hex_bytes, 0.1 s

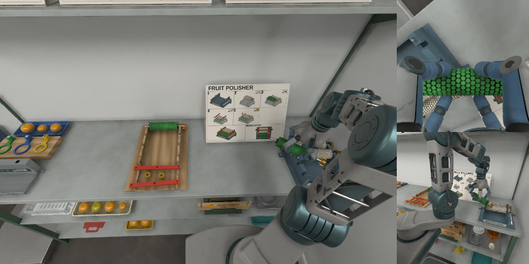R 413 570 444, 0 98 17, -24 -17 96, 59, tips 0 -38 156, 38 0 157, 0 39 157, -40 0 157. Base. Camera 719, 0 73 68, 100 0 0

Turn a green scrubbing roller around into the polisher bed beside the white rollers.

6CF7397FF7667AF67EBA18008008008008008007F37FF7FF800800800800800800
